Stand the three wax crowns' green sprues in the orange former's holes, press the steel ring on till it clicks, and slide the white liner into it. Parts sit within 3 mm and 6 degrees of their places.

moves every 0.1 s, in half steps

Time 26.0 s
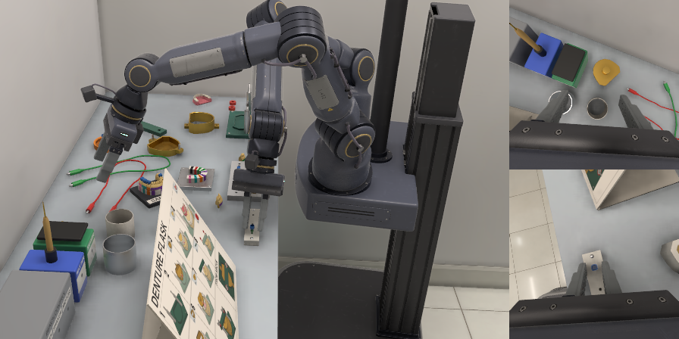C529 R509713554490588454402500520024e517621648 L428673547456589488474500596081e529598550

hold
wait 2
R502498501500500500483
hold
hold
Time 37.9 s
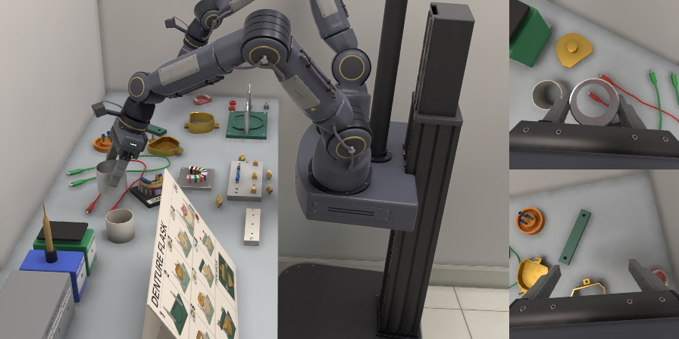C529 R449687703456590505511500599109e541594717 L426695575459590485465500594068e512603560

L476496604499526502500
L475496608502526501500
L476498604502524501500
L477498607500526500500e461522546
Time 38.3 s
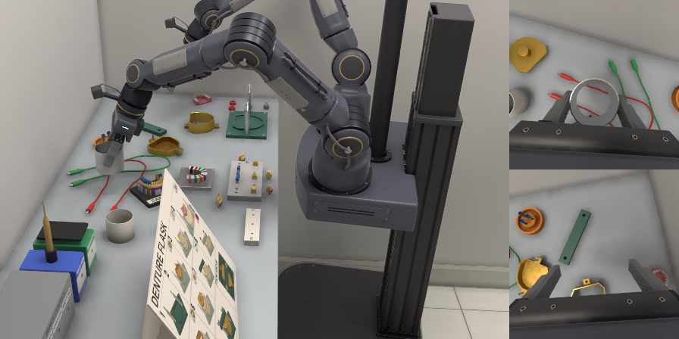C529 R449687703456590505511500599109e541594717 L419695602457590494486500599068e504607567

L477498607500526500500
L477496607500526500500
L477496602500524500500
L477496607502526501500
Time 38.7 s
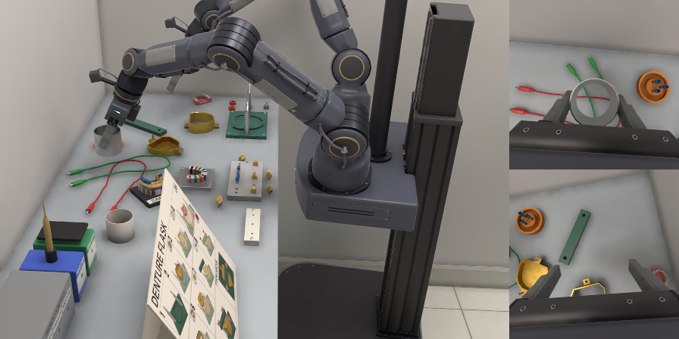C529 R449687703456590505511500599109e541595717 L414694625457590502506500600068e496613577

L477498607502526501500
L477500602500524503500
L480502599499524502500
L481506592502522501500
